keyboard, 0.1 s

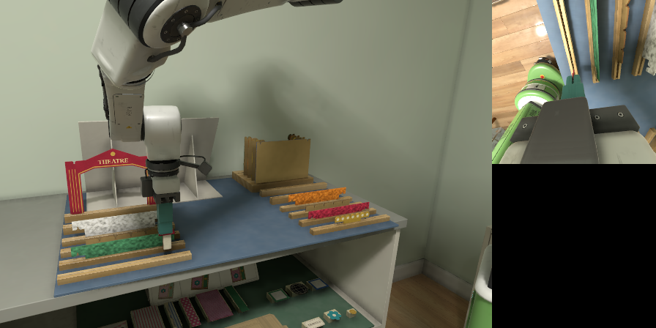R -166 335 697, 0 100 0, -39 0 92, 2. Base. Camera 427, 1 26 97, 100 -3 0

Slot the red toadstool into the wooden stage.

> d7 r12 w18 e5 x2
